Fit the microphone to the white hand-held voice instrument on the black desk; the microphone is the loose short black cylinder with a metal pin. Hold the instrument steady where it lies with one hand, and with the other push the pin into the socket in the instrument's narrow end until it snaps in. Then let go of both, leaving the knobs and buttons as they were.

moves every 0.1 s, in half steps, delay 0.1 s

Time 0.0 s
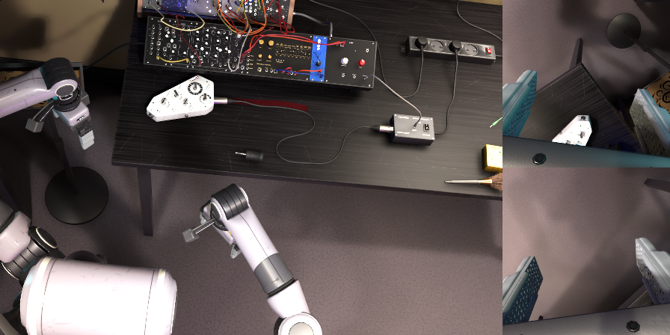C565 R520850362501600500432500573094e556811301 L434831416500600499433500574094e371787381

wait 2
L500500504500500498500
L501500512502500494500
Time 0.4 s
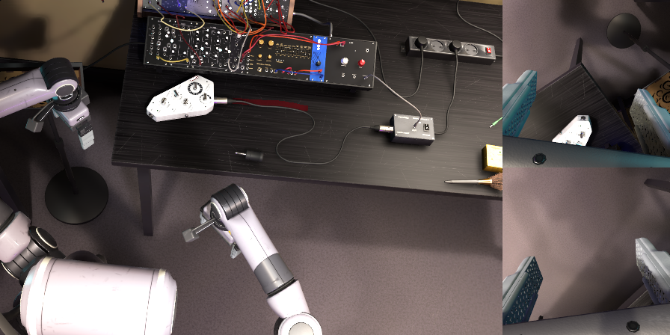C565 R520850362501600500432500573094e556811301 L434831416500600499433500574094e371787381

L499500520501502492500e491522511
L500500528503502488500e489532515
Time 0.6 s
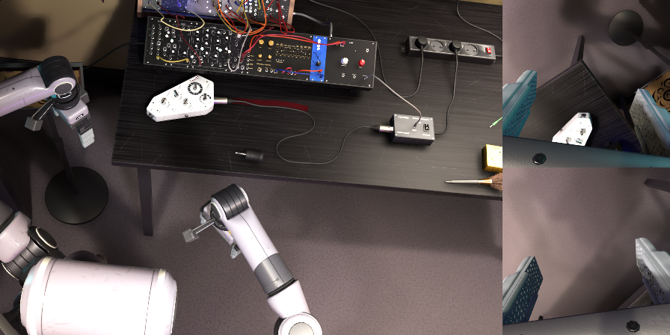C565 R520850362501600500432500573094e556811301 L434831418503600500433502574094e371788381

L500502534503502484500e489540517
L501504542503502482500e489546521
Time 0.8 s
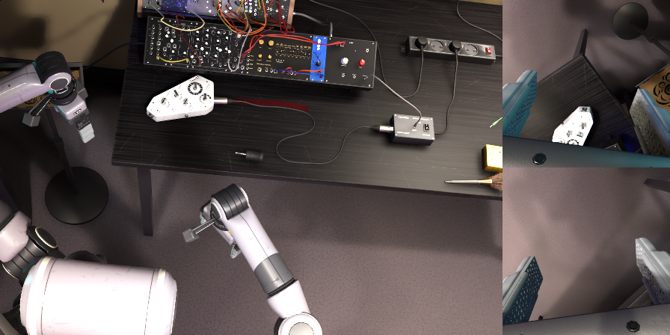C565 R520850362501600500432500573094e556810301 L434832421508600501434504575094e370791383

L503506548505502482500e492554525
L505510552505502480500e496558528
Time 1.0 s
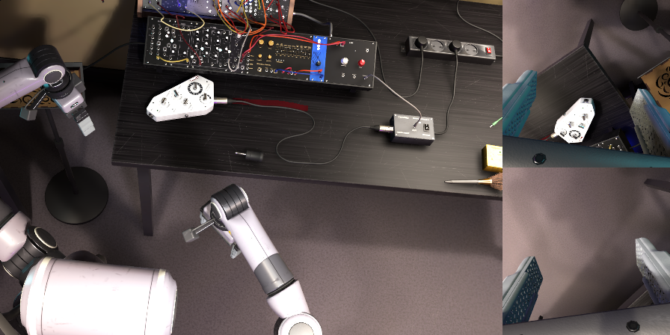C565 R520850362501600500432500573094e556811301 L434832426515599502435508575094e369796385

L508514556505504478500e500568532
L512518561504504476500e506574536
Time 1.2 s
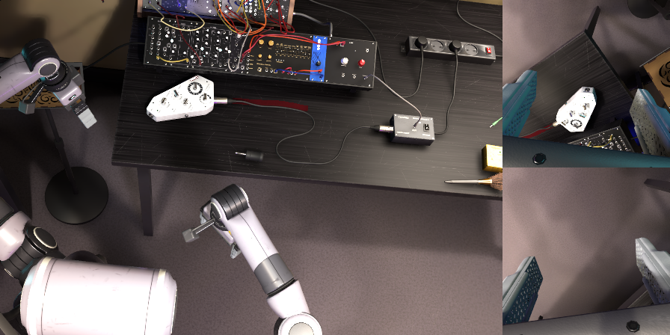C565 R520850362501600500432500573094e556811301 L435833431522597503436512576094e368802388

L518524563504506476500e514576537
L528528564505506478500e525578538
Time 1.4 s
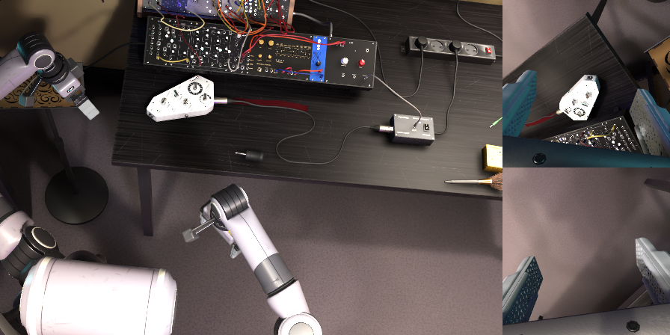C565 R520850362501600500432500573094e556811301 L436835438532595504439517577094e369810392

L538532564505508478500e537578542
L548536559503508480500e547576545
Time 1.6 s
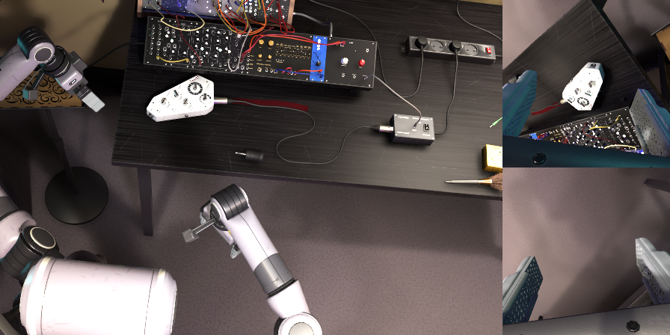C565 R520850362501600500432500573094e556811301 L440839445540592504443521579094e371819396

L560538556503510482500e561570542
L575538549503514482500
